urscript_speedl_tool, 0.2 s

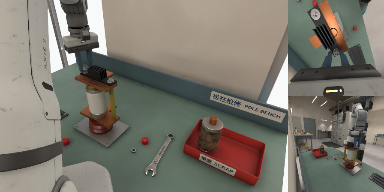R -220 329 677, 0 100 0, -83 0 -56, 26. Base. Camera 594, 0 56 83, 100 0 0

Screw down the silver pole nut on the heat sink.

speedl(in_tool([0.001, -0.002, 0.000, 0.00, 0.00, -0.09]), a=5)
rq_move(183)
set_base([0.000, 0.000, 0.00])
